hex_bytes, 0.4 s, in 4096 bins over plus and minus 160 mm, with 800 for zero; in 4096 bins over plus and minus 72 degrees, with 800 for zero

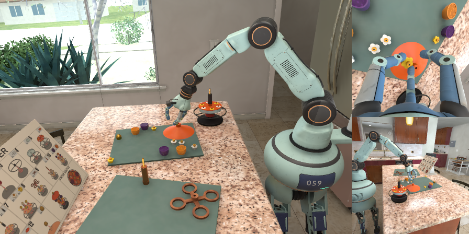R -42 567 1180, -40 91 15, -11 -20 97, 36, tips 0 -19 147, 27 16 146, -22 15 149. Base. Camera 1590, -3 42 91, 100 6 0

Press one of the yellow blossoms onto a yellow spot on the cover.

460A305D27C97DB88ADAB800800800800800800800800800800800800
